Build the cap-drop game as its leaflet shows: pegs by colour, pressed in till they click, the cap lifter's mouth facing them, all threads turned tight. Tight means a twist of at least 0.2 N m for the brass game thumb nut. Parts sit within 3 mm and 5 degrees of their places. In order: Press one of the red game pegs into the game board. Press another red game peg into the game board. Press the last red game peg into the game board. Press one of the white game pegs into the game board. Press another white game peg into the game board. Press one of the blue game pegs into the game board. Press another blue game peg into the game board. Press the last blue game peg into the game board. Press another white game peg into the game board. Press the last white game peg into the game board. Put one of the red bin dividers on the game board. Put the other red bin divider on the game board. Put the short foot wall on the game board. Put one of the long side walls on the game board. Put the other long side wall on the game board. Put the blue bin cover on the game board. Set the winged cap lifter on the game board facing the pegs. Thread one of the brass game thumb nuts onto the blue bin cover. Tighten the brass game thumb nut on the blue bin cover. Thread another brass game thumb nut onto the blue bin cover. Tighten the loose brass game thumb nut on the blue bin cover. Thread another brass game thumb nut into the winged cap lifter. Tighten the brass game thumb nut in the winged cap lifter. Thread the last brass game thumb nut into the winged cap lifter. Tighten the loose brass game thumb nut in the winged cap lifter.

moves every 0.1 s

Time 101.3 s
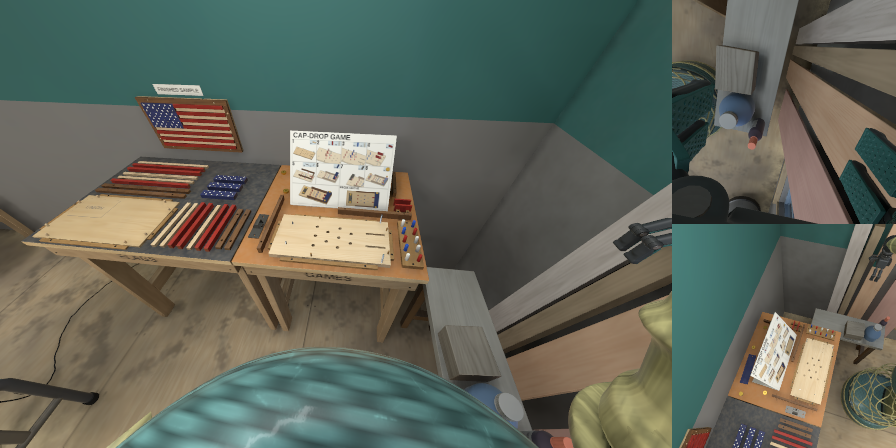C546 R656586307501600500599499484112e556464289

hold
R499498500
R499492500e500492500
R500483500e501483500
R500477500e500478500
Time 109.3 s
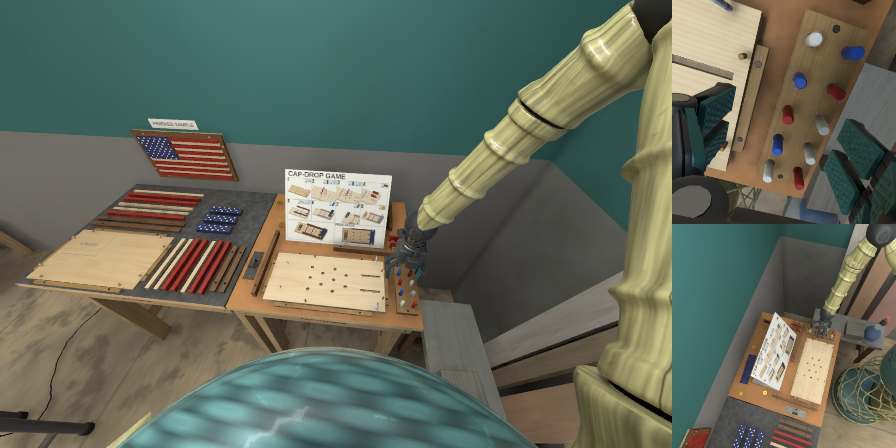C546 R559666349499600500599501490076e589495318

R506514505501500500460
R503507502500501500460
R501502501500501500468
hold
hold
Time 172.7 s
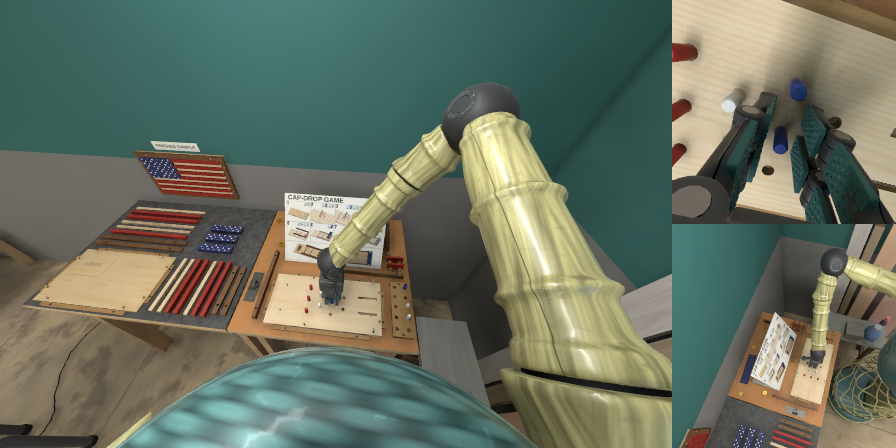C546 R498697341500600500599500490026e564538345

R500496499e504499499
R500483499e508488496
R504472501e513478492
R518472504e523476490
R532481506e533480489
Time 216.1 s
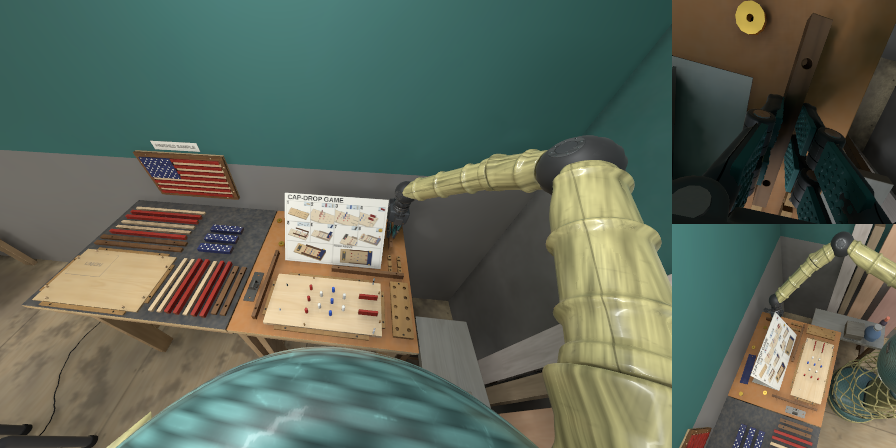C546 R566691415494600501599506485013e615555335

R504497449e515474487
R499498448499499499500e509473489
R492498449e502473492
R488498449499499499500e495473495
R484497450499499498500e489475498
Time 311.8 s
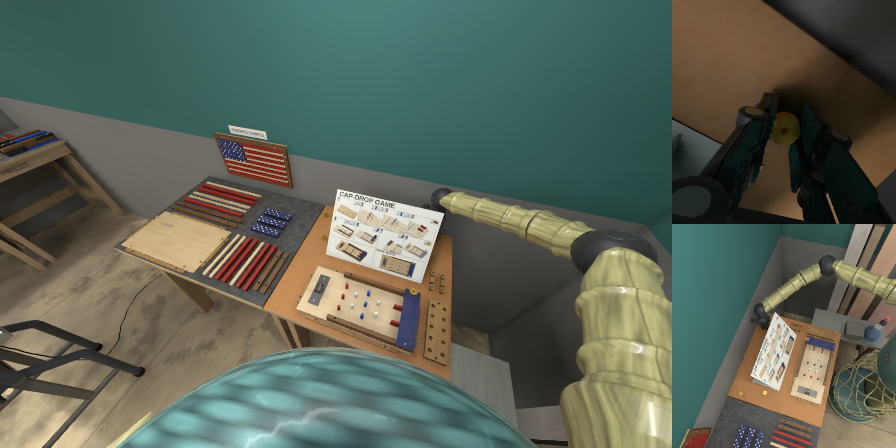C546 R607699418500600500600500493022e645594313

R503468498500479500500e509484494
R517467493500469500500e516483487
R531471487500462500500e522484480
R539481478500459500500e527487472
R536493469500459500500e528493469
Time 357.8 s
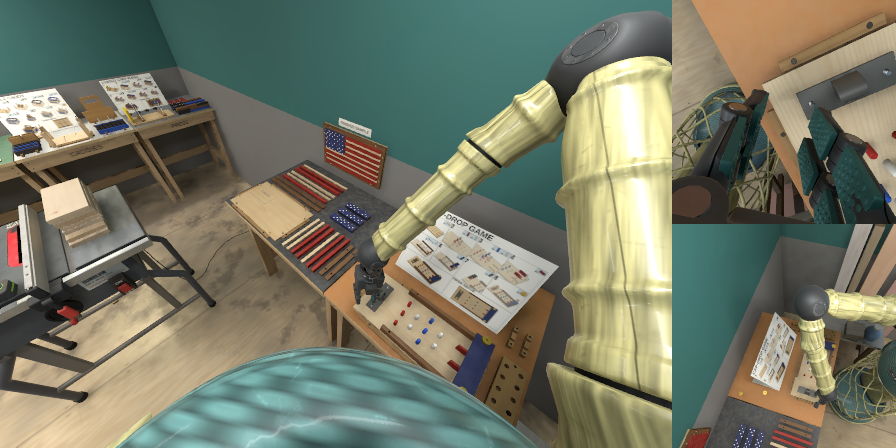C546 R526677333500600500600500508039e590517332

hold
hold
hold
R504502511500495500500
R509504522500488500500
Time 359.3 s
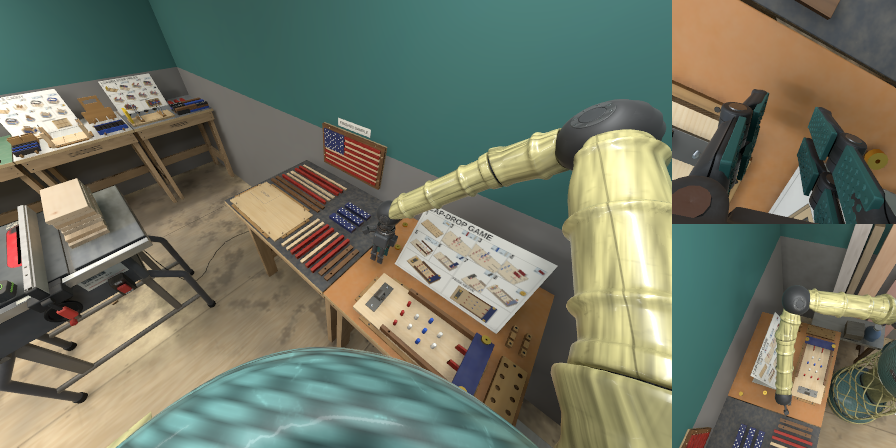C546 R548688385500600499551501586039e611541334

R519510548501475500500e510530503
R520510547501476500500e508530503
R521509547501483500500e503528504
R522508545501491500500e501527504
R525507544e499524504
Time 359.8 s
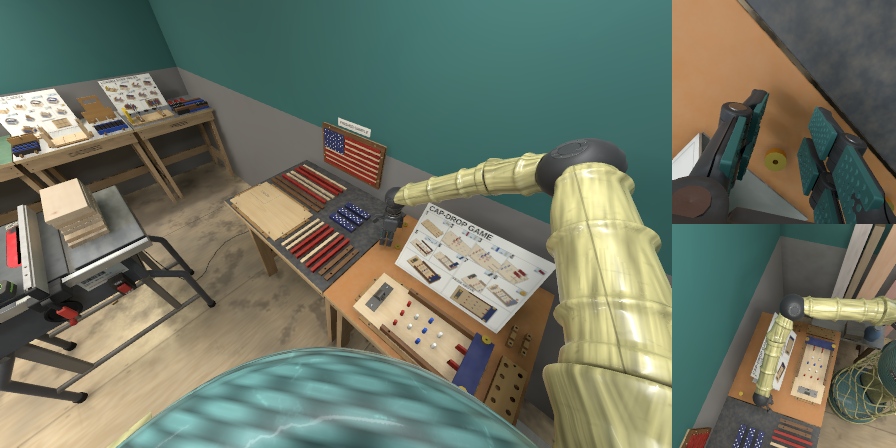C546 R559693410500600499523501597039e615557335

R529506543e499523503
R533505540e499523503
R536503537e500522502
R539502534e501521501
R540501532e501521500
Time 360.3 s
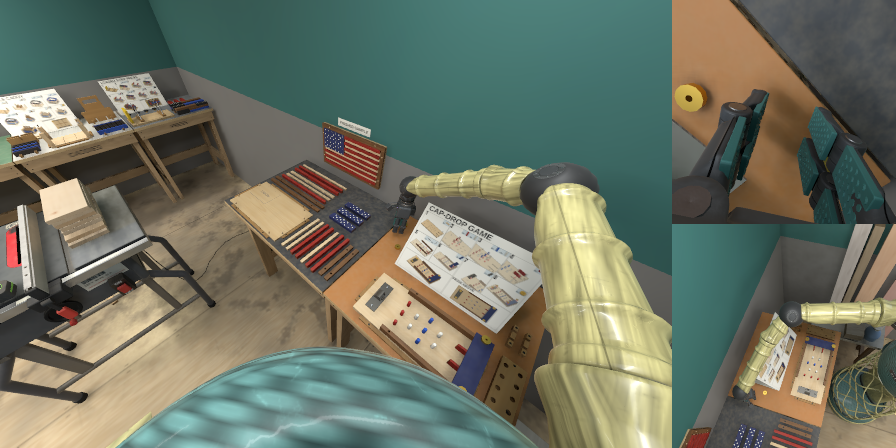C546 R579695431499600499523501597039e615570337

R538502528e500519501
R533503523e498520501
R523504517
R514506511
R505504505
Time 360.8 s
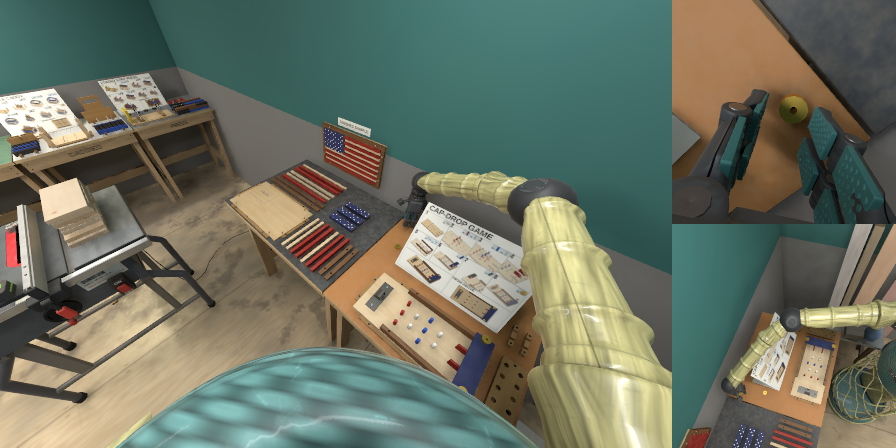C546 R592696440499600499523501597039e613580337

R501501501
hold
hold
R501505501
R502510502
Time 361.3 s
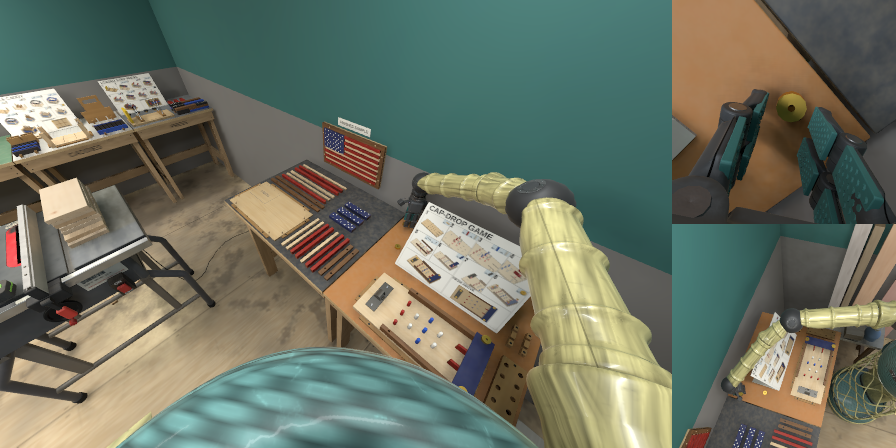C546 R593698441500600500523500597039e613581338

R501512501
R501510501500500500461
hold
hold
hold
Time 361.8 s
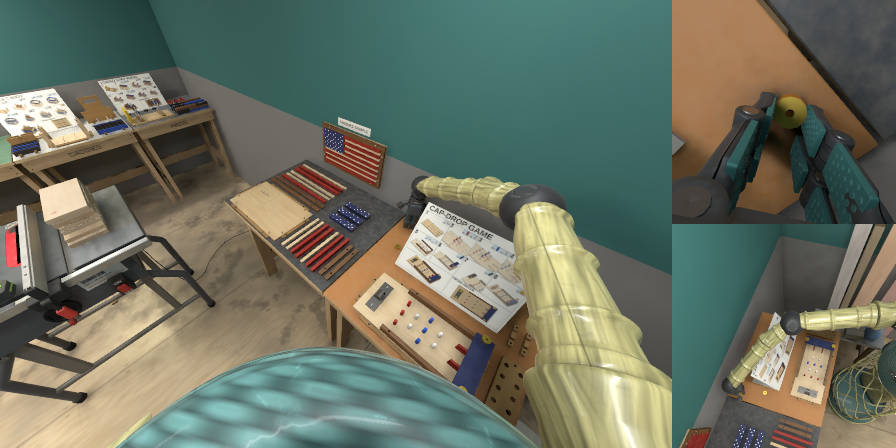C546 R593702441500600499523501597025e611584338

hold
R500493500
R499486499501498500500
R493479493501490500500
R486477485500480500500
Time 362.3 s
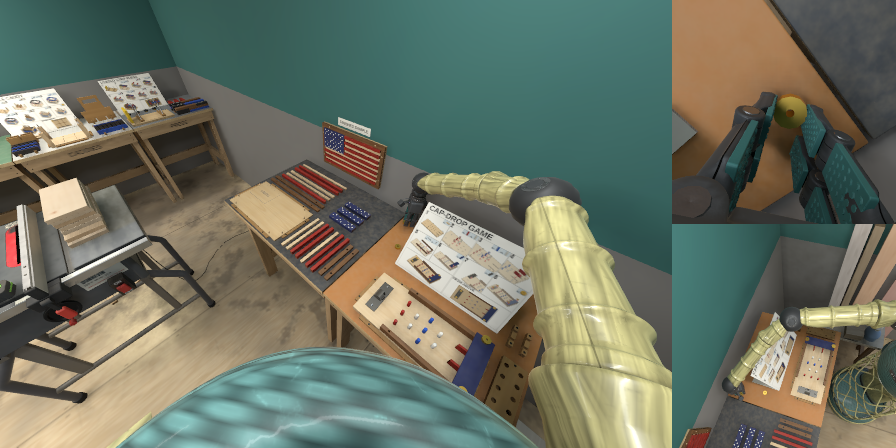C546 R592696439500600501513499599025e614579337

R475480475499470500500e517475491
R467487466499463500500e518478490
R462494461500460500500e515479491
R462497459500460500500e513483492
R463498458499460500500e511488493
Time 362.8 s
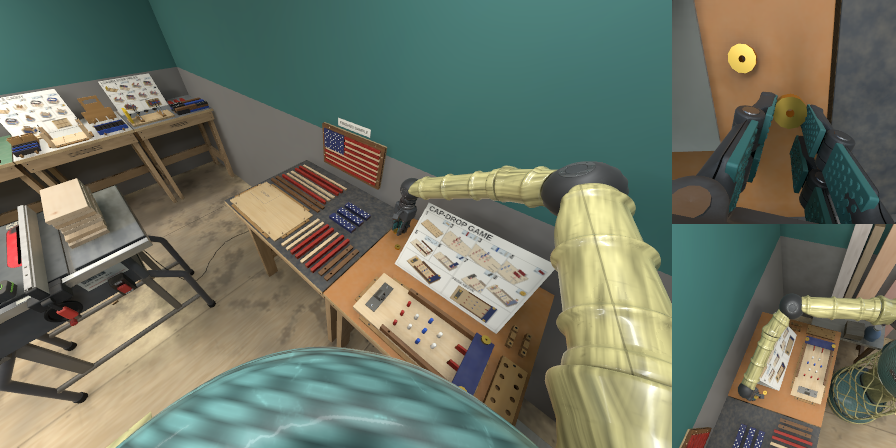C546 R574692420501600501446500584025e622567333

R465500456499460500500
R469500454499461501500
R472499452499461501500e511490492
R477500449499460500500e511492492
R482500448499460500500e512491491
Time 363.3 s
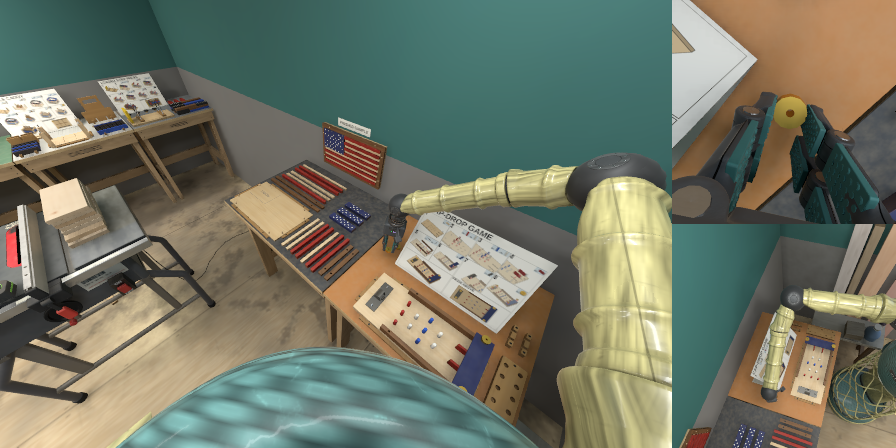C546 R559691394500600501403500526025e628560329

R487500446499460500500e513491490
R491500446499461500500e514491489
R493501446499461500500e515491488
R494501446499461500500e513492489
R494501450499464500500e509493492
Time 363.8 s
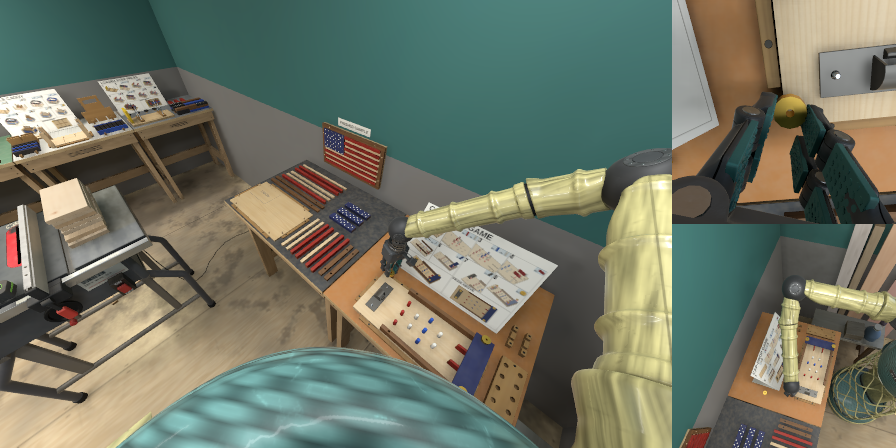C546 R555691365500600501411500454025e635555323

R495502455499468500500e505494495
R496503466499475500500e503496497
R498504478500483500500e502499498
R499502490500492500500
hold
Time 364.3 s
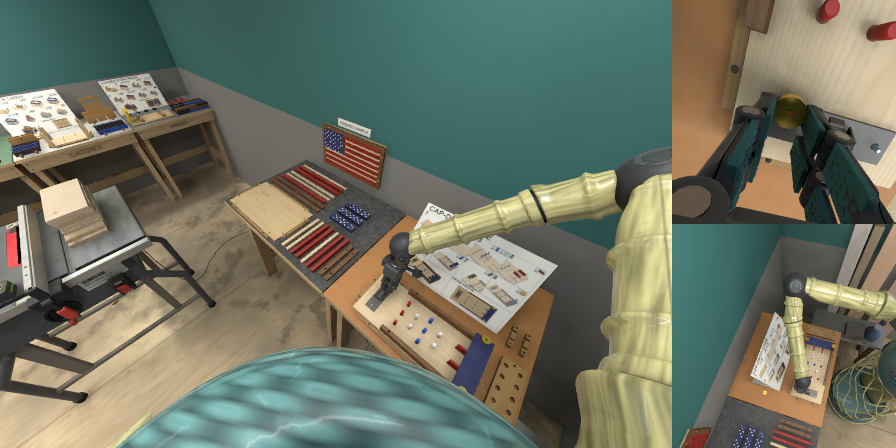C546 R553693352500600500431500427025e636554321

hold
hold
R492502507
R485504513
R487504510
R495503504
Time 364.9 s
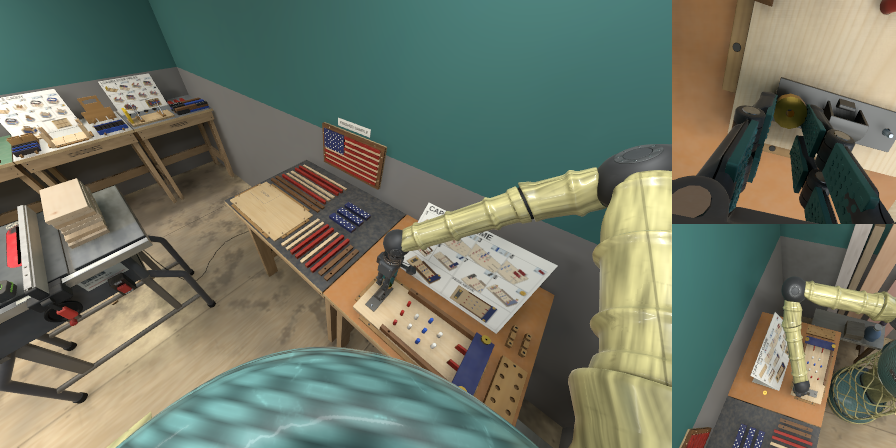C546 R549694356500600500431500428025e632554324

R500502499
R501502498
R500502500e503504499
R499502501
R499502500
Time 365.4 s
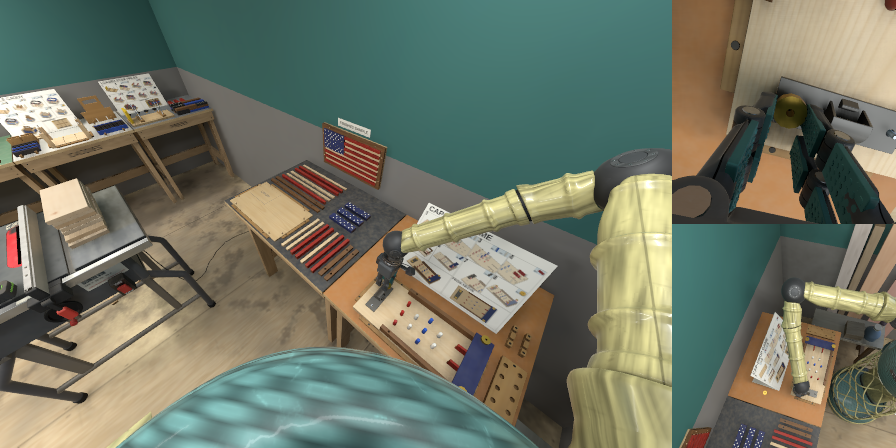C546 R549696356500600500431500428025e632556324

R500503500
hold
hold
R502501502500523500500e505505497
R505502504500545500500e510510494
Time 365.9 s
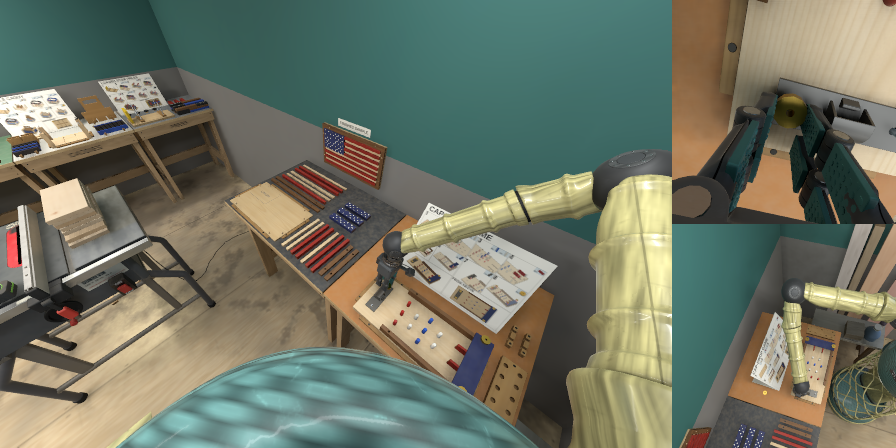C546 R550696356500600500422500437024e633557324

R507502503500554500500e513511492
R508502502500555500500e511510493
R508502500500554500500e512510492
R508502499500554500500e513510491
R507502498500554500500e514511490
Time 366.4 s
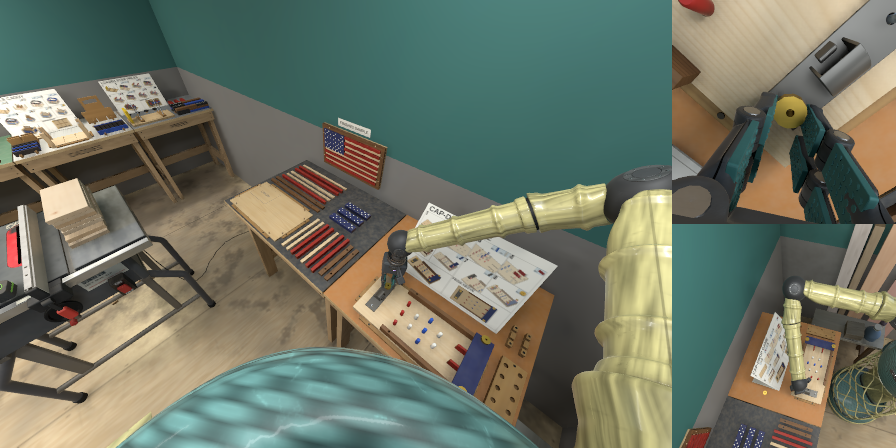C546 R554696357500600500405500531024e639562320

R507502496500553500500e513512490
R506501495500553500500e511511491
R505501494500553500500e511510491
R504501494500552500500e512512490
R502501493500551500500e510514491
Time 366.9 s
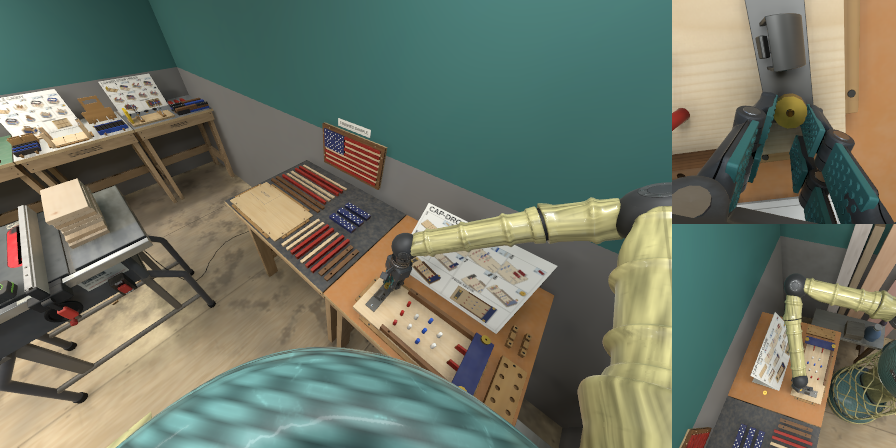C546 R556696354500600500472500596024e646568315

R501500493500551500500e509511492
R500500493499550500500e509512492
R498500493499550500500e506513494
R497500493500549500510e506512495
R497500496500531500509e502508497
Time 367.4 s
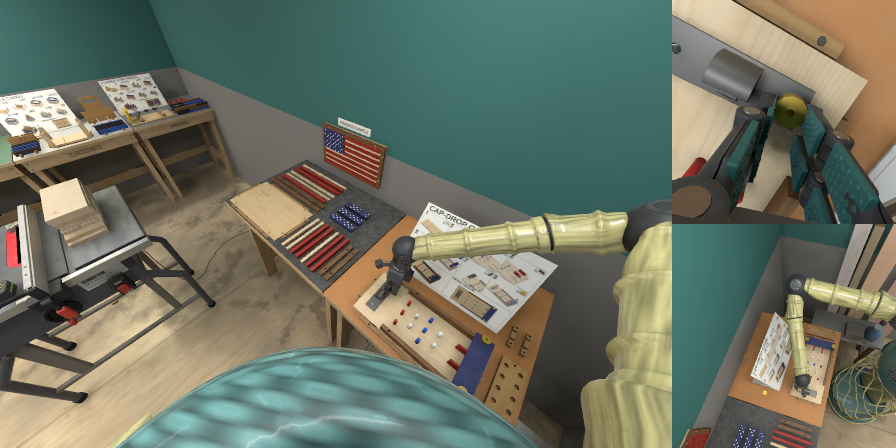C546 R556696350500600501561499579025e650574311

R499499498499512500500e502504498
R499499500
R499500500500498500500
R501501502500481500500
R502500505500461500500e495489505
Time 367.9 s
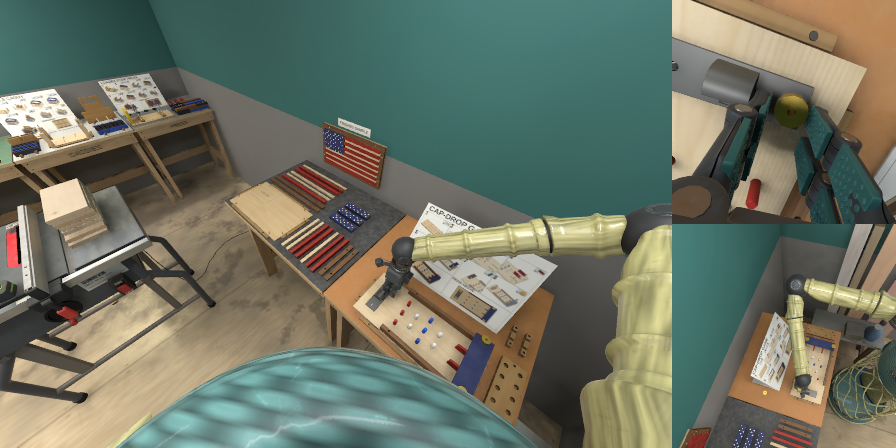C546 R556696350500600500561500580033e650574311

R502499507500452500500e495488505
R501499506500450500500e492488507
R500500506500450500500e492489507
R499499508500450500500e491489508
R497500507500448500500e488489510
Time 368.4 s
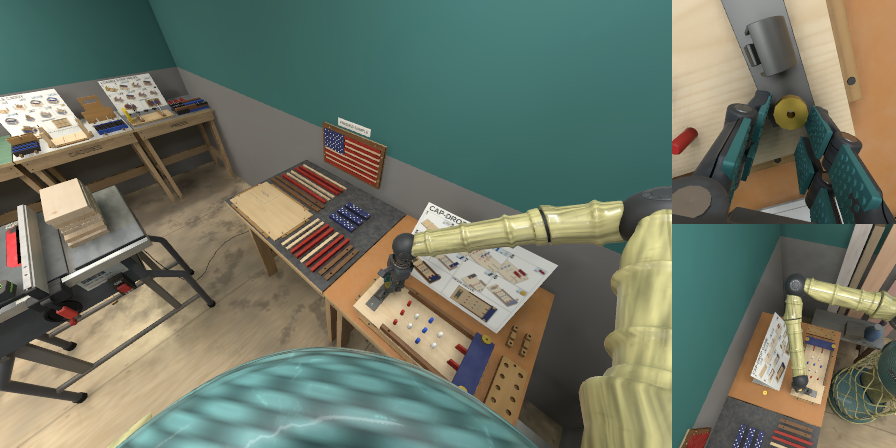C546 R556696354500600500473500596033e646568315

R496499507500448500500e488487510
R494500505500448500500e489491509
R494500503500448500500e490491508
R493499503501448500500e488489509
R492499503501448500500e488490509
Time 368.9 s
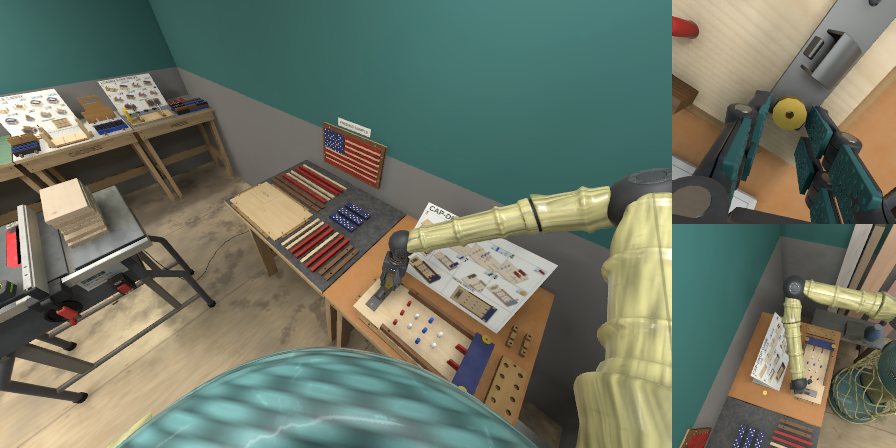C546 R553696357500600500405500532033e639562320

R492500501500446500500e487492509
R492500499500446500500e487489509
R492499497500446500500e488489508
R493499496500447500467e489490507
R495500496500464500500e493495504
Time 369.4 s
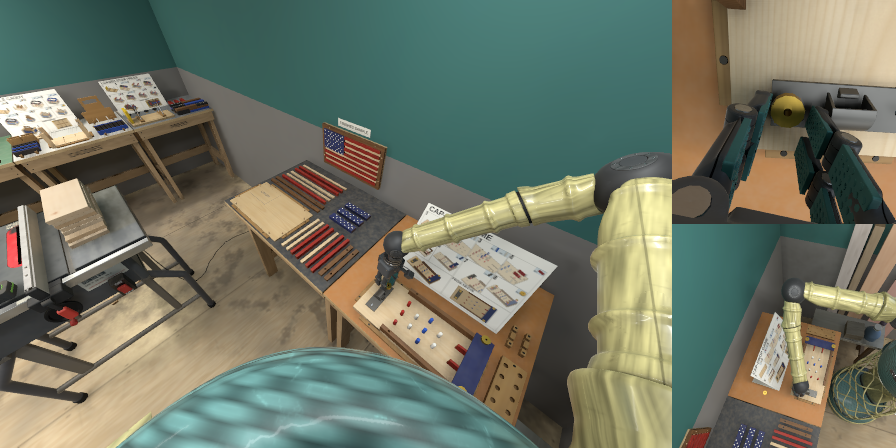C546 R549696356500600500422500437032e633557324

R499500499500485500500
hold
R500500500500502500500
R502500501500519500500e503505498
R505500503500540500500e508509495
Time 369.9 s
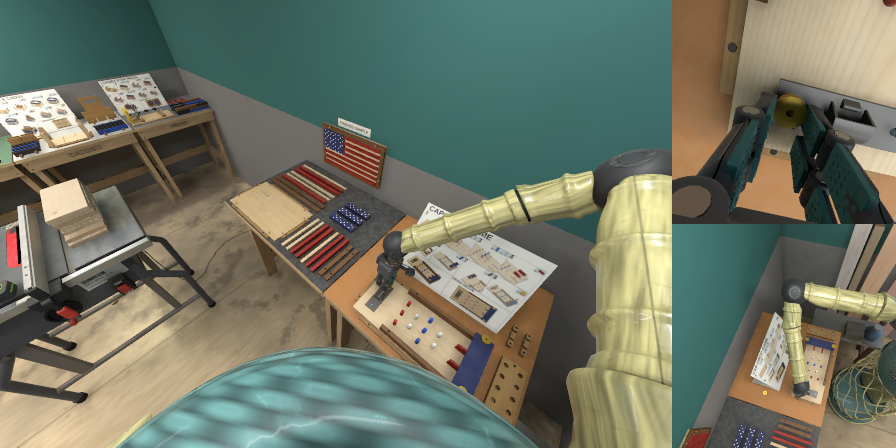C546 R550696356500600500424500435025e633557324

R507500503500552500500e511510493
R508500502500555500500e512510492
R508500500500554500500e513509491
R508500499500553500500e513509491
R507500498500552500500e512510491
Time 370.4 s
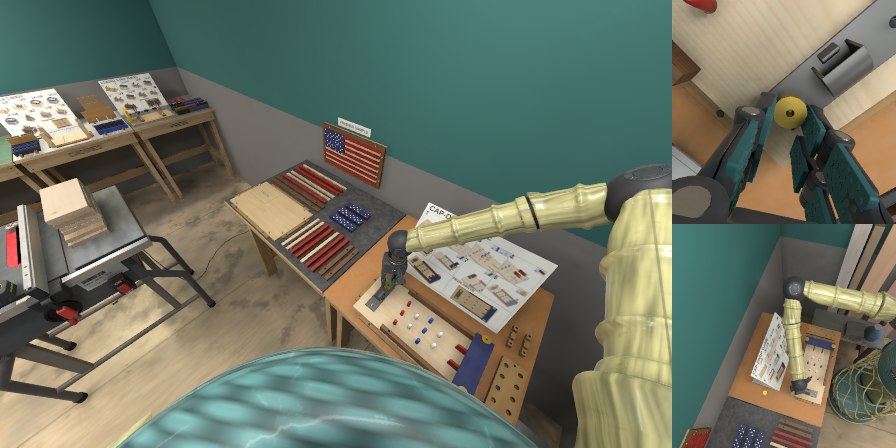C546 R553696357500600500404500528025e639562320

R507500496500552500500e513510490
R506500495500552500500e511510491
R504500494500552500500e510509492
R503500493499552500500e511510491
R502500493499552500500e509512492
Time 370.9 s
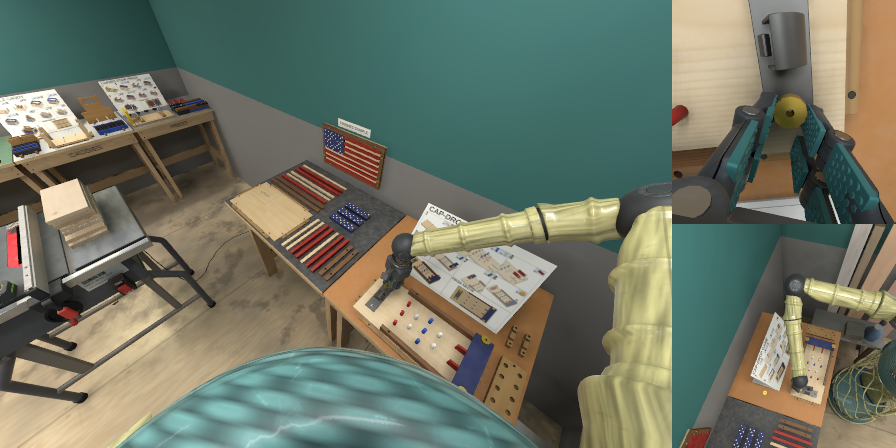C546 R556697354500600500469500595025e646568315

R501500493499551500500e509512492
R499500493499550500500e508512493
R498500493499549500500e506514494
R497500493499549500510e506512495
R497500495500535500508e505510497
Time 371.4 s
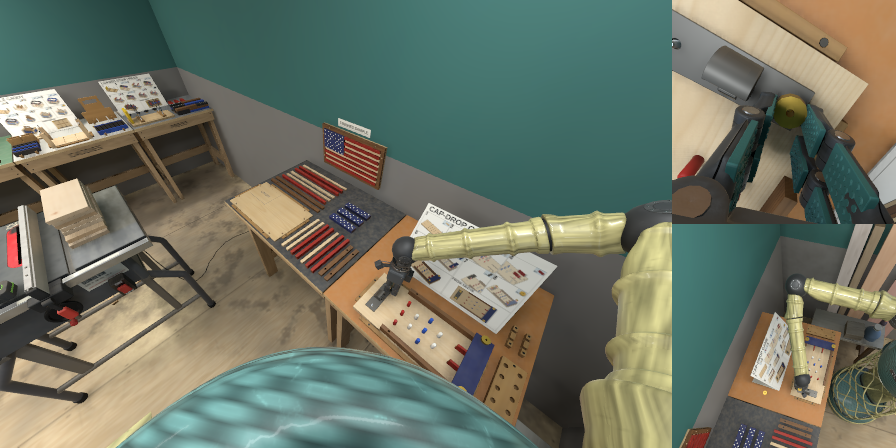C546 R556696350500600500559500581027e650574311

R498500497500515500500
hold
hold
hold
R501499503499479500500
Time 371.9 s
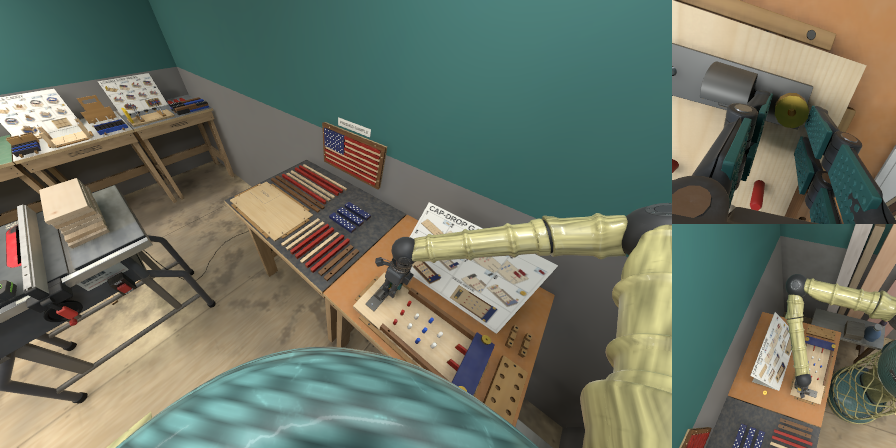C546 R555696350500600500566500575033e650575311

R503499506500458500500e495487505
R503499508500451500500e495487505
R501500506500450500500e495489505
R500499506500449500500e492489507
R498499507500449500500e490487509
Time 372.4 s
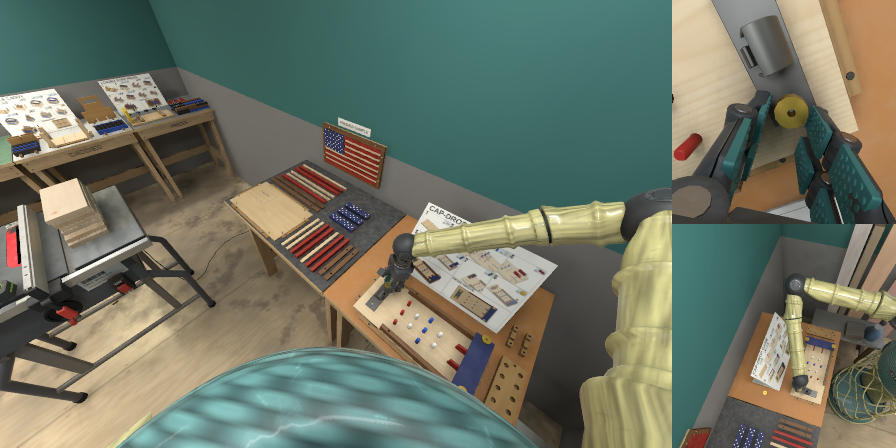C546 R556696354500600500480500598033e647569314

R497500507500448500500e490488509
R496500507500448500500e489490509
R494500505500448500500e489491509
R493499504501448500500e487489510
R493499503501449500500e488489509
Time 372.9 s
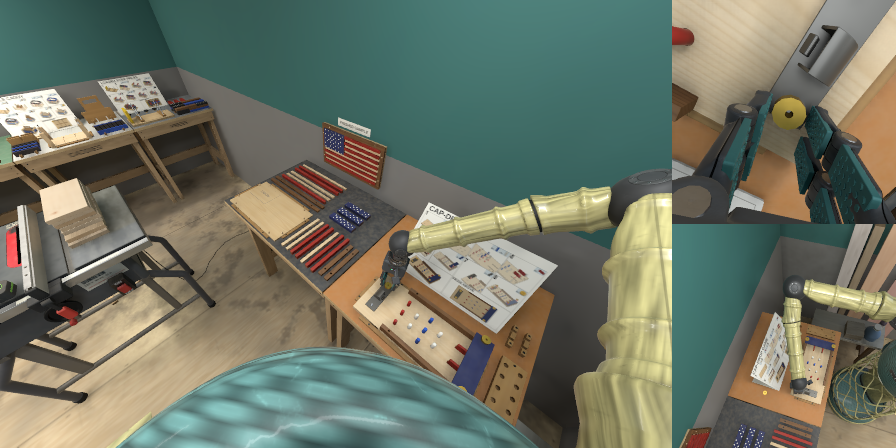C546 R554696357500600500408500539033e640563319

R493500502500448500500e488490509
R492500500500447500500e487492509
R492499499500446500500e488491508
R493500497500445500500e489492507
R493499496500449500467e489491507
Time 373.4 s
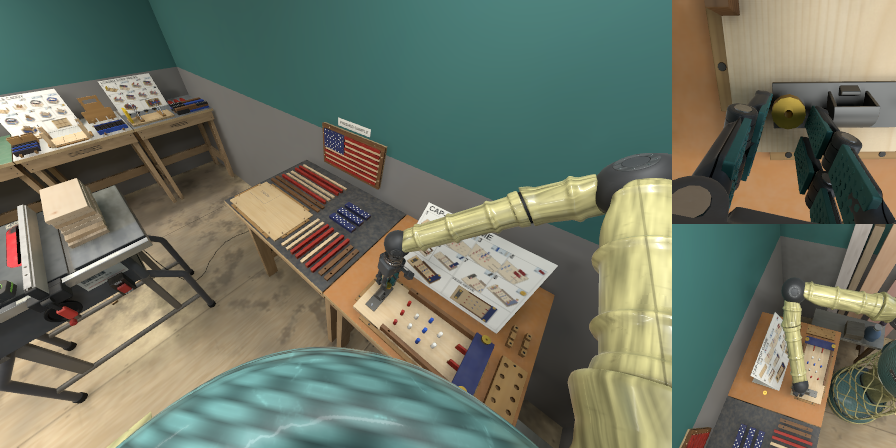C546 R550696356500600500418500443033e634558324

R495499497500466500500e492494505
R498500499500487500500
R499500500500498500500
R500500500500502500500
R502500502500521500500e505504497
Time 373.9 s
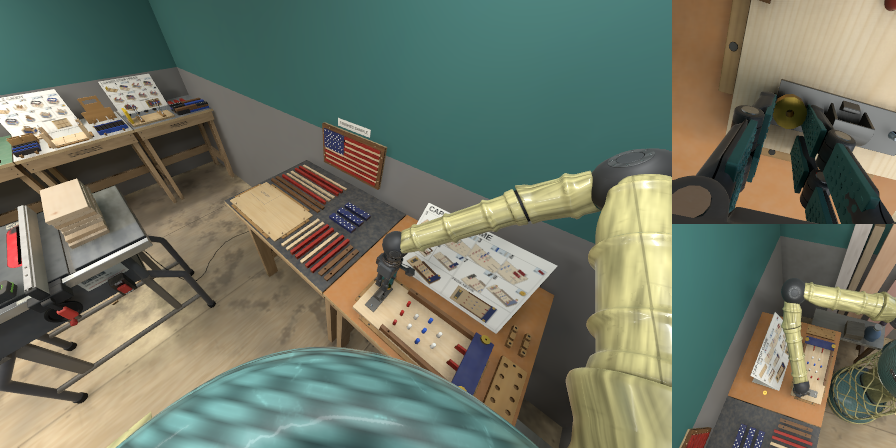C546 R549696356500600500428500431026e632557325

R505500503500542500500e510508494
R507500503500552500500e511508493
R508500502500554500500e512509492
R508500501500554500500e513510491
R508500499500553500500e512511491
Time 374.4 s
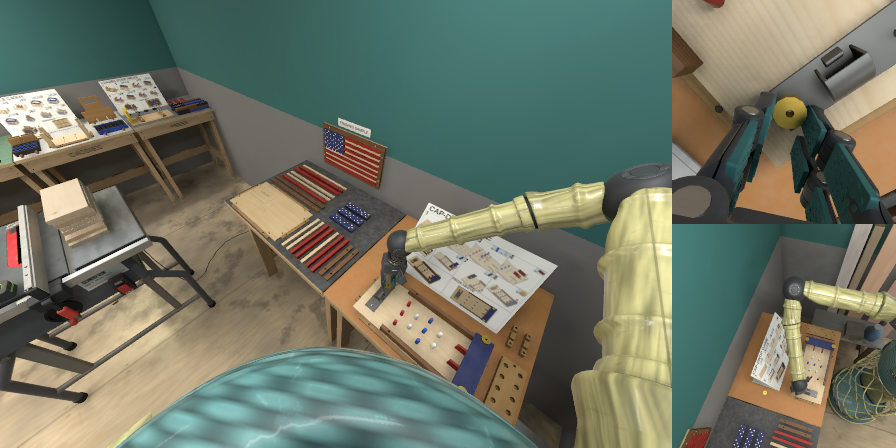C546 R553696357500600500402500521026e638561321

R507500498500552500500e512509491
R507500496500552500500e513509490
R506500495500552500500e514511489
R505500494500552500500e512512490
R503500493500552500500e511510491
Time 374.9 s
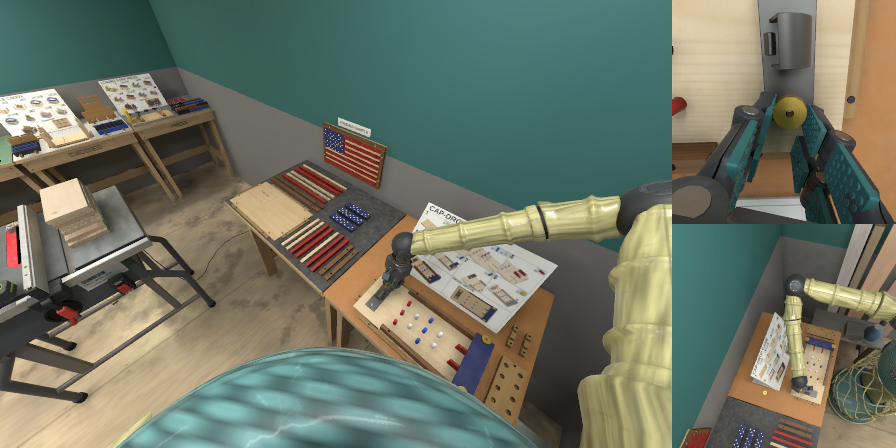C546 R556696355500600500462500593026e645566316

R502500492500551500500e509510492
R501500492500550500500e510512491
R500500492499550500500
R498500492499550500500e507513494
R497500493500548500510e507513495
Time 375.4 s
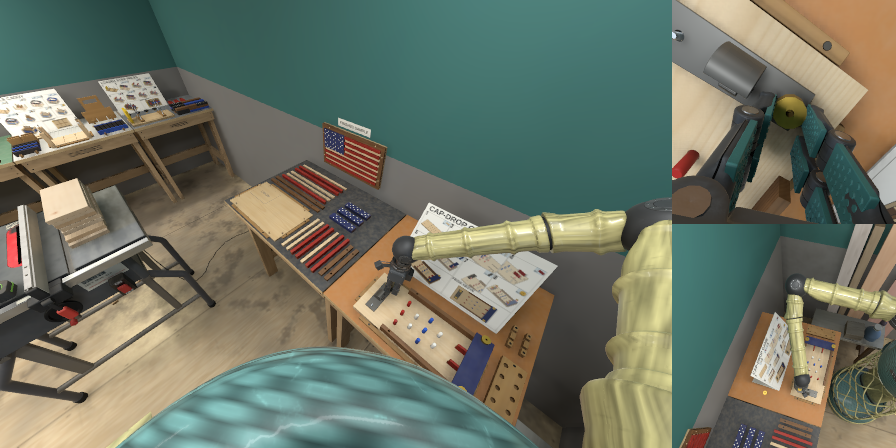C546 R556697351500600500553500585027e649573312

R498500495499533500508e504509496
R499500497499514500500
hold
R499500500500498500500
R500500502500483500500
